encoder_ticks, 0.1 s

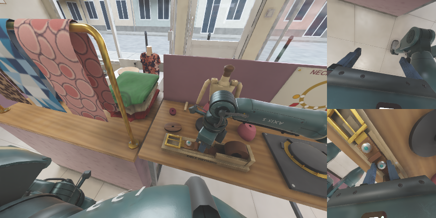R joints 85 30 -88 114 -95 91 -162, 378 -73 829, 0 -1 -100, 91 -41 0, 31. L joints 70 89 -148 134 18 -46 78, 105 340 607, -1 0 -100, -1 -100 0, 110. Torso joints 285. Base. Camera 111 22 1221, 73 19 -65, 26 -97 0
3010,2393,1042,3349,969,3086,207,31,2847,3056,367,3575,2256,1525,2936,110,285,0,0,2048

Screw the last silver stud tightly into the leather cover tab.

3007,2394,1039,3348,965,3082,164,31,2847,3056,367,3574,2256,1525,2936,110,285,0,0,2048
